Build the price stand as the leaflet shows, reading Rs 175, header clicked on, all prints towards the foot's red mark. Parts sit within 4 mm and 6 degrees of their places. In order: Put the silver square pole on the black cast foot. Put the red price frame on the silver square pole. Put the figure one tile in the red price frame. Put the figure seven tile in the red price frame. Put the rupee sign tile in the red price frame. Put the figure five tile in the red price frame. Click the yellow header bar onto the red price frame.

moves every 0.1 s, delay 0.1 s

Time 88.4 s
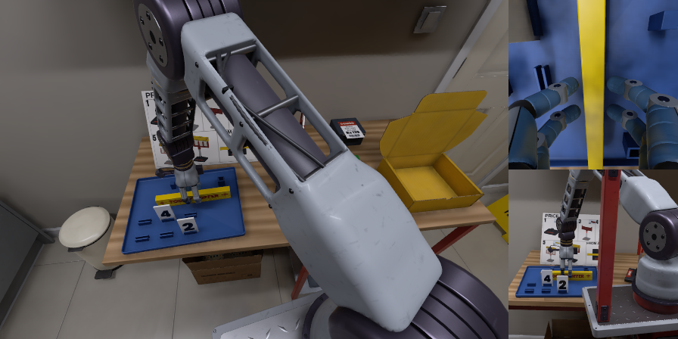C548 R445665373500600500483500599031t518476647i518523647m482524646r482476646e479525333 E483547

Rt500506500i500495500m500496500r500505500
Ri500495500
Rt500506500i500495500m500496500r500505500
Rt500506500i500495500m500496500r500505500
Rt500501500i500499500m500496500r500505500
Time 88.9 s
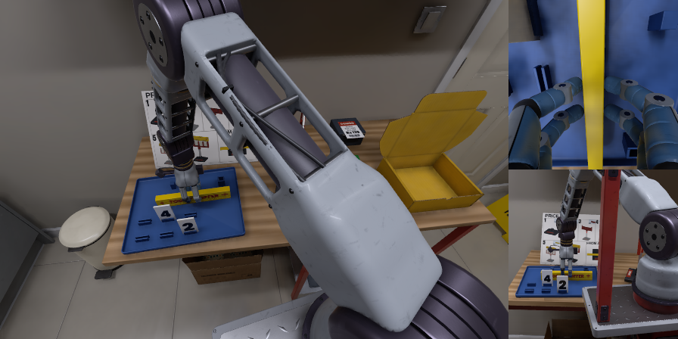C548 R445665373500600500483500599021t518482647i518519647m482520646r482481646e479525333 E483547

Rm500496500r500505500
Rt500508497i500490496m500492497r500508497
Rt500520491i500474488m500478490r500523489
Rt500528485i500462478m500464480r500536479
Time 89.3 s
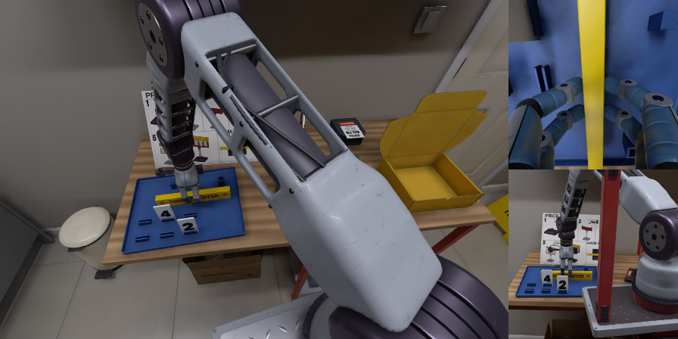C548 R445665373500600500483500599018t518484647i518518647m482518646r482484647e479525333 E483547

R500499500t500529483i500459475m500462477r500538476
R500496500t500529484r500537477
R500491500t500528485
R500484500500501500500
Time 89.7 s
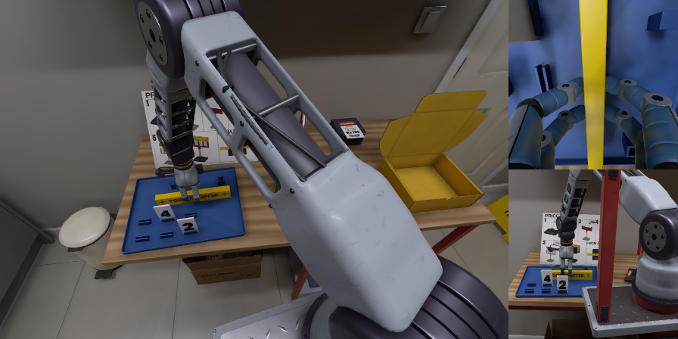C548 R445664373500600500483500599015t518486646i518517646m482517646r482486646e479524333 E483547

R502477500500502500500
R511470502499507500500
R521466506498513499500
R533465510496520499500
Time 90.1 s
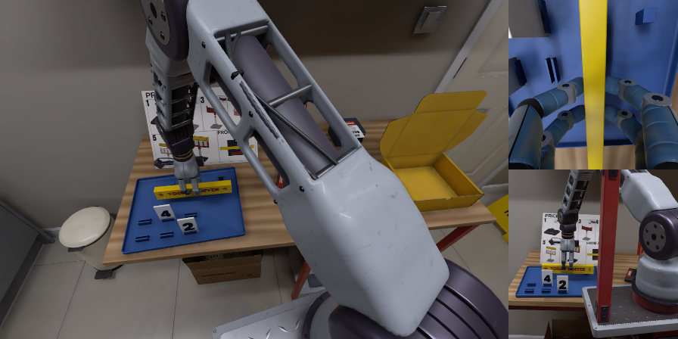C548 R448654374500600499490501599015t518486646i518517646m482517646r482486646e482518330 E483547

R540467511495525500500
R544467513495528500500
R544467512495529500500
R544467512496528501500
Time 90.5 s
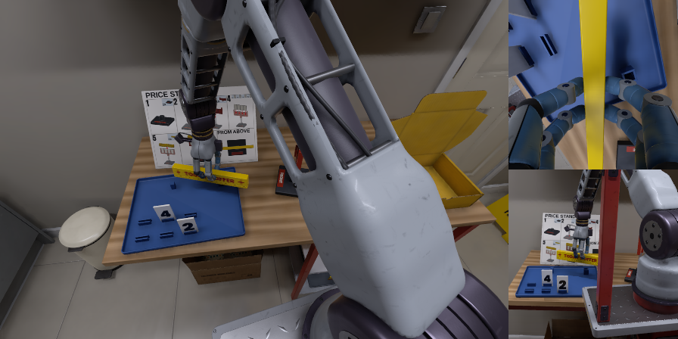C548 R464640378499600493525507596015t518486646i518517646m482517646r482486646e495507330 E483547

R545468512496528501500
R545467512496528502500
R545467512495528502500
R545467512496528502500
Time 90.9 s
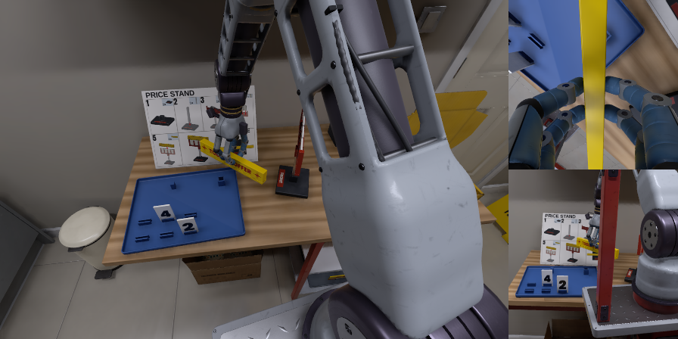C548 R483627382492599489561514578015t518486646i518517646m482517646r482486646e510498329 E483547

R545468512496528502500
R545467511497528503500
R544468512497528504500
R545468512498528504500
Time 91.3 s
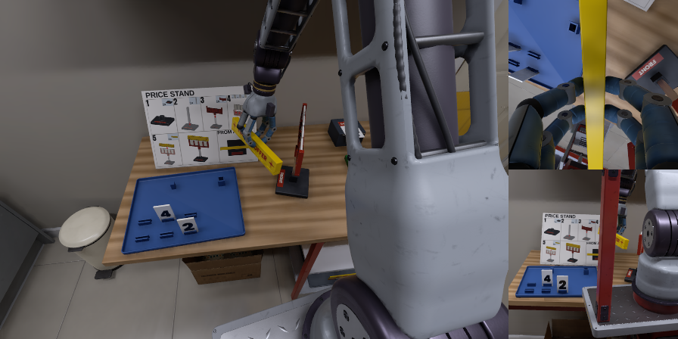C548 R501613387483598489586520547015t518486646i518517646m482517646r482486646e524491325 E483547

R545468511498528504500
R545467511499528504500
R543468511499527504500
R539472510499524503500
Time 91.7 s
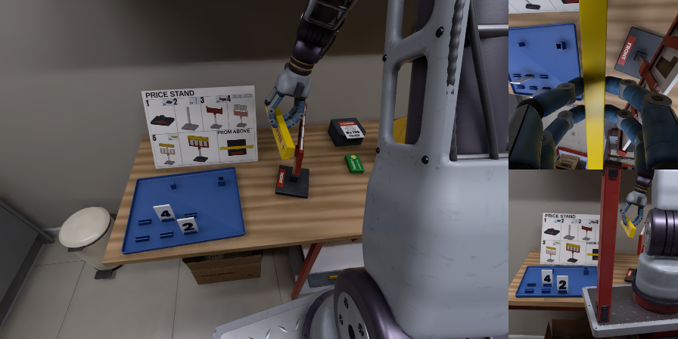C548 R520600392474596496596527509015t518486646i518517646m482517646r482486646e536485319 E483547

R532478508499520503500
R522490506500514502500
R514502503500509501500
R506506501
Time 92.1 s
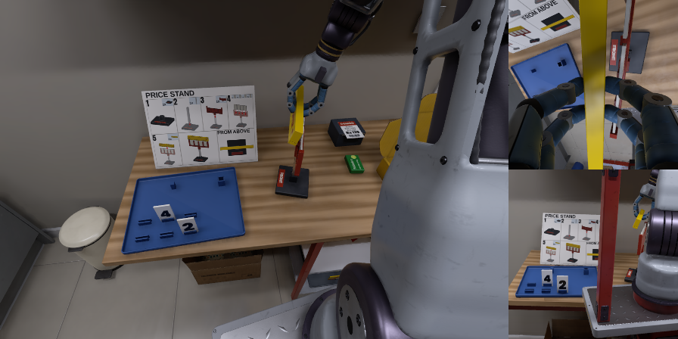C548 R531592395470595503594530484015t518486646i518517646m482517646r482486646e543482314 E483547

hold
R500500500
hold
R501500500
R506500499501500500500
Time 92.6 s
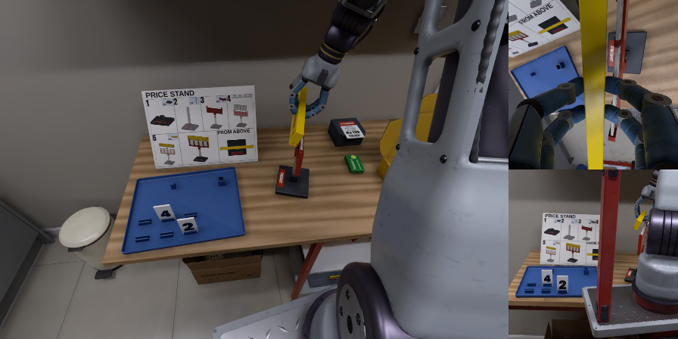C548 R532594395470595503594530482015t518486646i518517646m482517646r482486646e544483315 E483547

R512500499
R516501499501500500500
R515503499
R511506499
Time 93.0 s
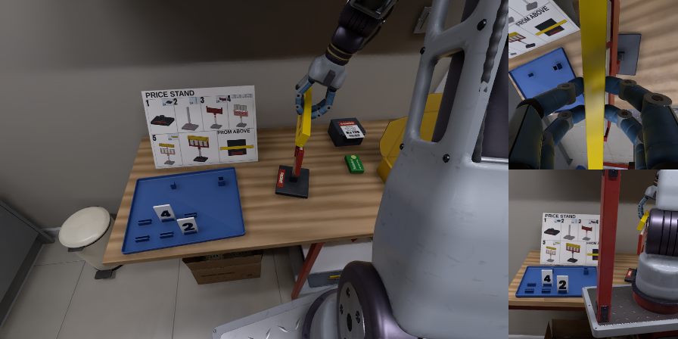C548 R537594395470595504594531482015t518486646i518517646m482517646r482486646e546482314 E483547

R506508499
R502508499
R500505500
R500504500
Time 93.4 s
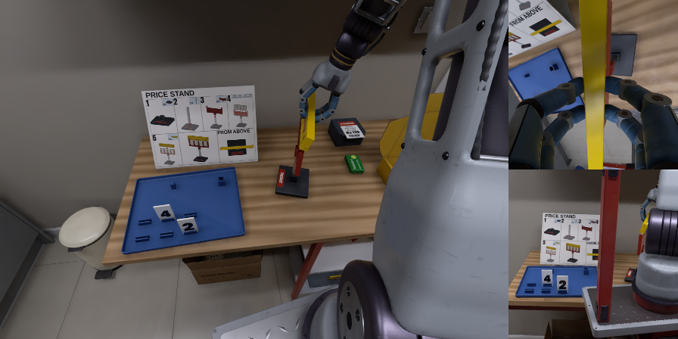C548 R539597394470595504594531482015t518486646i518517646m482517646r482486646e547483316 E483547

R500502500
R500501499
R499500498
R499499497
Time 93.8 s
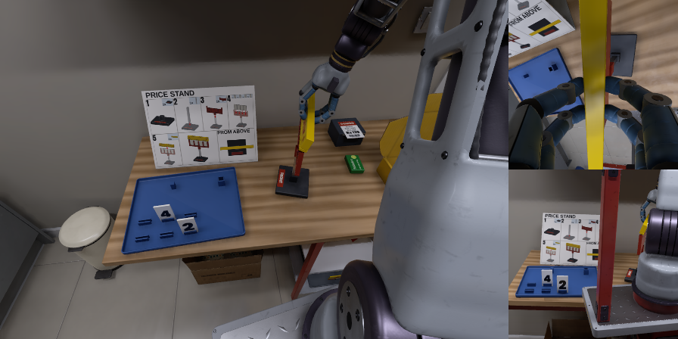C548 R539598394470595504594531482015t518486646i518517646m482517646r482486646e547483316 E483547

R499499497501500500500
R500501498502500500500
R500502498502500499500
R500502499502500499500
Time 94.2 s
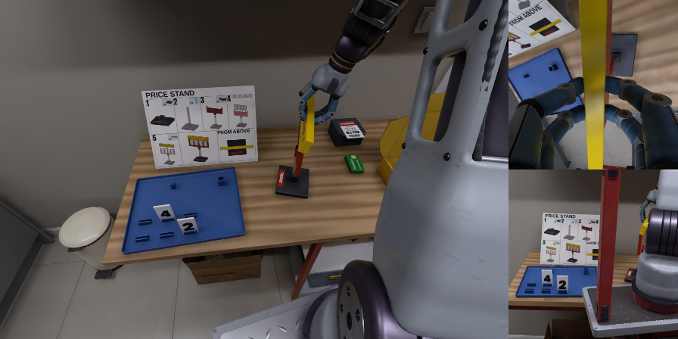C548 R539598393470595506594531483015t518486646i518517646m482517646r482486646e547483315 E483547

hold
R499500500
R498500500
R496500500500500497500t500527486m500462477
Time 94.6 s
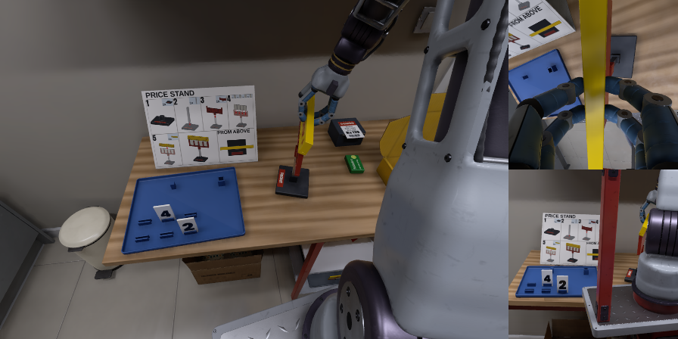C548 R539598393471595507594530483015t518486646i518517646m482517646r482486646e547482314 E483547

R496500501499500494500
R494500501498500489500
R493500502497500486500
R492500501497500484500
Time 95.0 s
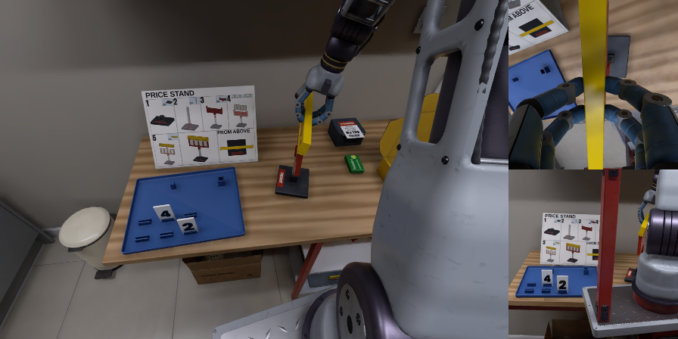C548 R537599393481598506597519483015t518486646i518517646m482517646r482486646e544482314 E483547

R494501502497500485500
R496502502498500489500
R499503502498500494500
R501502501499500497500
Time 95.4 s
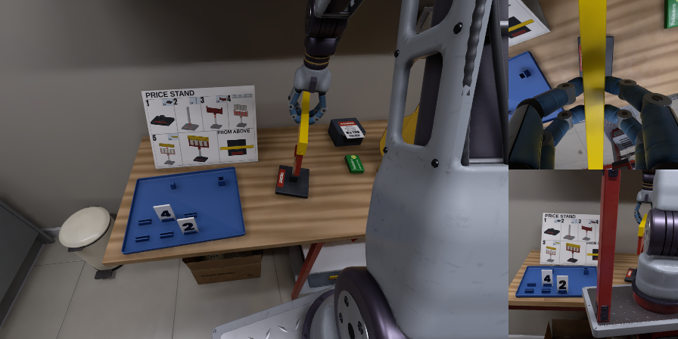C548 R536599394499600502598501482015t518486646i518517646m482517645r482486646e538483315 E483547

R501502501
R500501500
hold
hold
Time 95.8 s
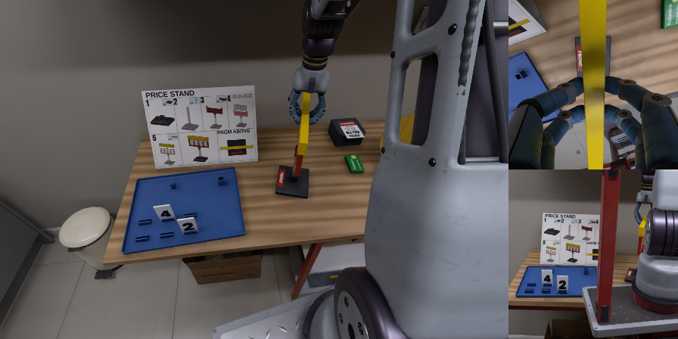C548 R536600394501600501598499482015t518486646i518517646m482517645r482486646e537483316 E483547

R500503500
R500506500
R500508500
R500510499
R500511499
R500511499t500528484i500460476m500463478
